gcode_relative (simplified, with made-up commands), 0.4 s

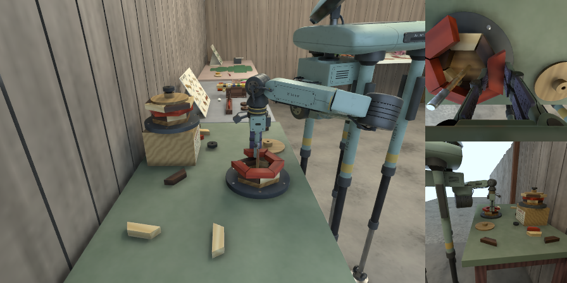R 499 96 88, 0 0 -100, -34 -94 0, 29. Base. Camera 882 895 531, -24 -88 -42, -96 28 -4

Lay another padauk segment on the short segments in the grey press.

G91 G1 X0.0 Y0.0 Z-7.7 A0.0 B0.0 C0.0 S21.2
